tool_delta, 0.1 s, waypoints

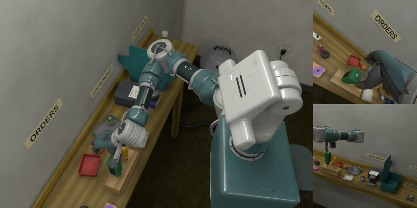R -184 927 449, 0 100 2, -95 -1 32, 72, tips 15 3 124, 21 91 125, 4 90 126, -12 91 122, -28 91 109. Base. Camera 1185, 0 81 59, 100 0 0

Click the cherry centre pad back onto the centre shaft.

R441573522500500500499t500499500i500500500m500500500r500500500l500501500 B500500500
